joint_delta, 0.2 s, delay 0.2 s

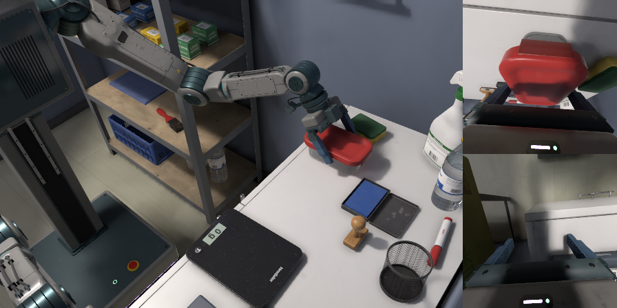R joints 48 0 68 0 -116 0, 725 -239 34, 0 0 -100, 0 100 0, 110. L joints 42 28 68 29 -75 -11, 790 502 54, 60 0 -80, 1 100 0, 110. Torso joints 716. Camera 1151 -204 796, -54 48 -69, 73 67 -11

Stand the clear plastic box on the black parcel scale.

L497499500496503506480
